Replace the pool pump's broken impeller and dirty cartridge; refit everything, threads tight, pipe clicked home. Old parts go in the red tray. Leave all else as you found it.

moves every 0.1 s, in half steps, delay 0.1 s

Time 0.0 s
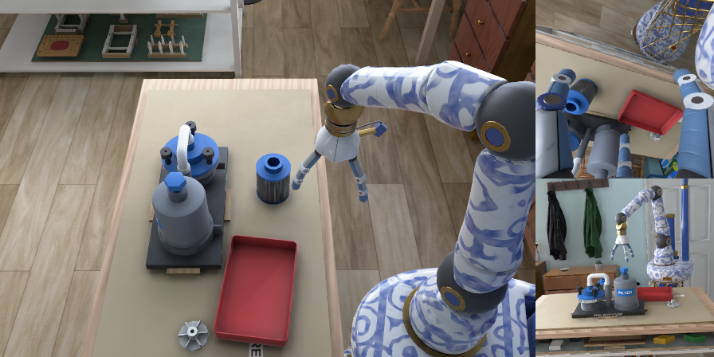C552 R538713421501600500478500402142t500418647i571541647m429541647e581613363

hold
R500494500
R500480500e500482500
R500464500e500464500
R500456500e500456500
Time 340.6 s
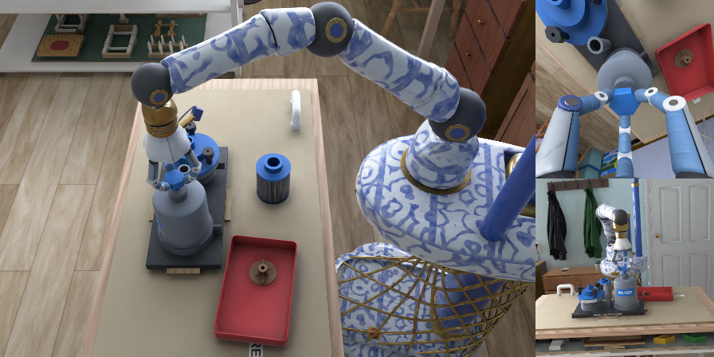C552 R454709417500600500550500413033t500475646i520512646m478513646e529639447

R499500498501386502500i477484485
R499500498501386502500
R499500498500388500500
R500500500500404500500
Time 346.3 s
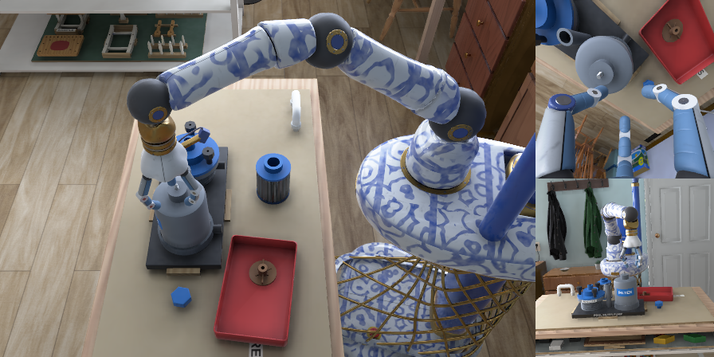C552 R455706408500600499509499400055t500465647i531518647m469518646e529638441

R497504556501520497500
R499506542500516500500
R501504523500510500500
Re498504507
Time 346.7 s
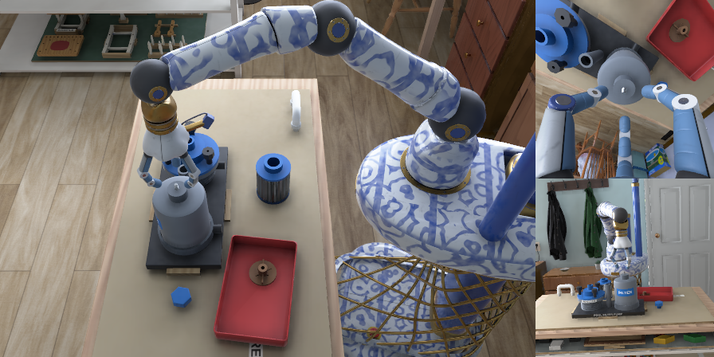C552 R454707417500600500498500400055t500465647i531518647m469518646e530637445

hold
hold
hold
hold
hold
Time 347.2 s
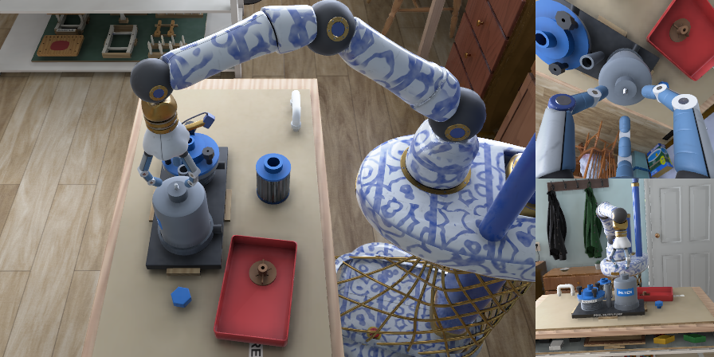C552 R454707417500600500497500400055t500465647i531518647m469518646e530637446

R500512500
R500528500
R499542498
R501546497
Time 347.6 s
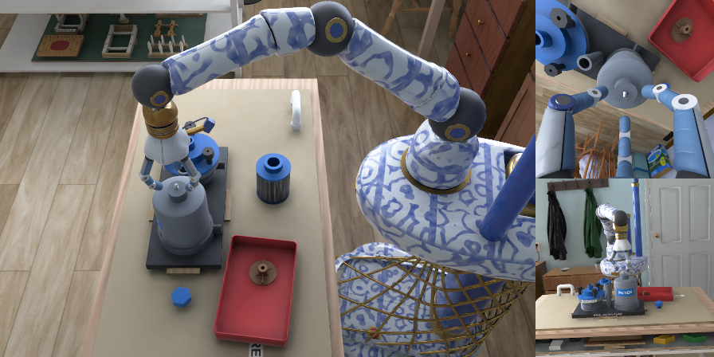C552 R454711417501600500497500400055t500465647i531518647m469518646e530638446

R502538499
R500528500
R500514500
hold
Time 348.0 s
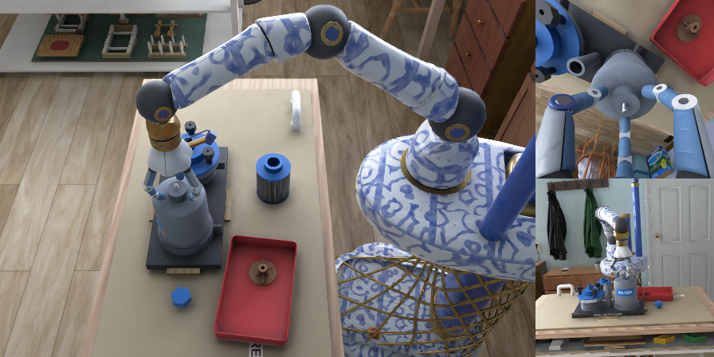C552 R454719417501600500497500400055t500465647i531518647m469518646e528640447

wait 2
R500500500
Rt500505500i496497500m503498500
hold
Rt500505500i496498500m503498500
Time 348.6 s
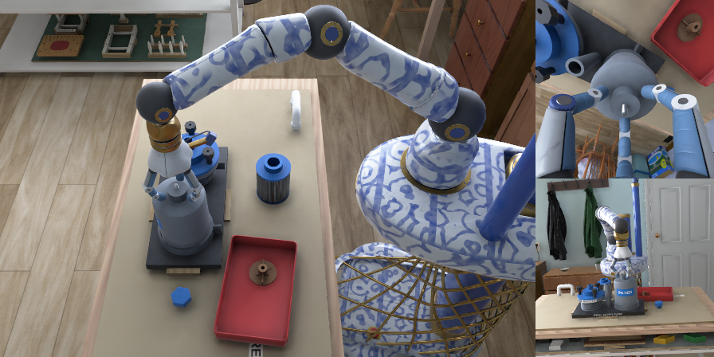C552 R454719417500600500497500400051t500467647i530517647m470517646e528640447

Rt500505500i496498500m503498500
Rt500505500i496498500m503498500
Rt500505500i496498500m503498500
Rt500499500i496498500m503498501
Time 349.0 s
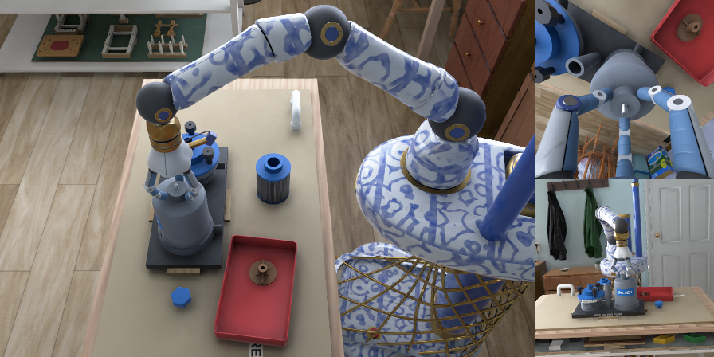C552 R455719417500600500497500400041t500473647i525514647m474515646e528640447

Rt500499500i496498500m503498501
Ri499500500m504498500
Rt500502499i498499499m502499499
R500488500t500509497i489494495m511494495
R500470500t500515494i482490491m518490491
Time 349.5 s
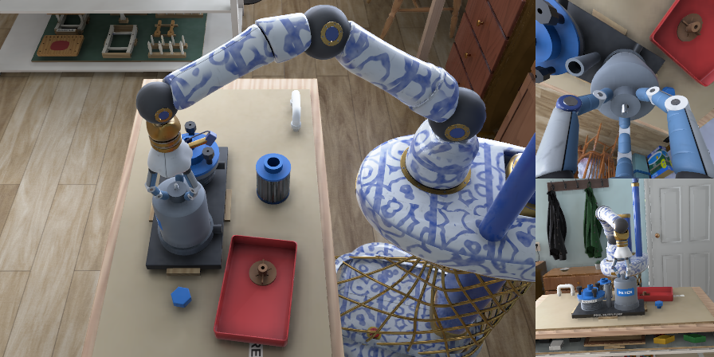C552 R455719417501600500497500400038t500473646i523513647m476514647e528640447

R500450500t500512496i484491493m516491493
R502438499t500513495i482490492m518490492
R502432499t500515494i479489490m521488490
R501434502t500518492i477488487m523487487
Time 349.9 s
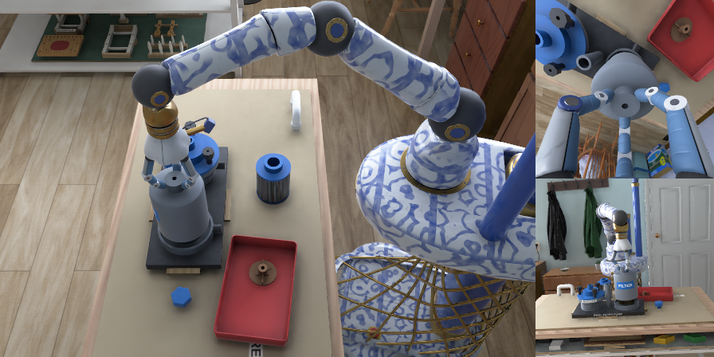C552 R455706416500600500497500400034t500475646i522512646m477513646e531637445

R501434502t500520491i474487485m526485485
R502434499t500522489i472485483m528484483
R502432499
R503434501
